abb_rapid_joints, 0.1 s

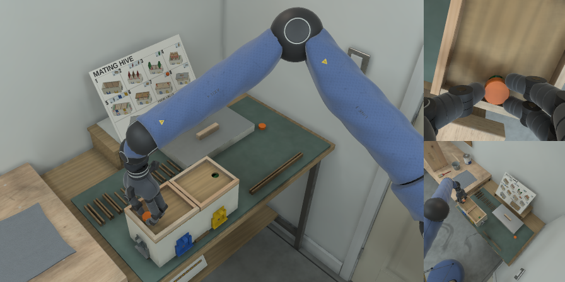R joints -21 130 -15 92 -47 35 -10, 607 -819 183, -1 0 -100, -48 88 0, 22, tips 0 -23 176, 15 22 178, -15 22 178. Torso joints 624. Base. Camera 818 -18 1189, -36 -65 -66, -87 49 -1
MoveAbsJ [-21.2,130.1,-15.3,92.1,-47.2,35.1,-10.3], vmax, fine, tool0;
g_MoveTo 22.0;
Set_thumb [0.0,-22.6,176.3];
Set_index [15.2,22.0,178.1];
Set_middle [-15.2,21.9,177.7];
Set_torso [623.8];
Set_base [0.0,0.0,0.0];

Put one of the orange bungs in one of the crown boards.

MoveAbsJ [-22.0,130.0,-15.2,91.7,-47.0,35.4,-10.8], vmax, fine, tool0;
g_MoveTo 7.3;
Set_thumb [0.0,-14.8,174.0];
Set_index [15.2,16.3,176.4];
Set_middle [-15.2,16.2,175.9];
Set_base [-0.1,0.0,0.0];
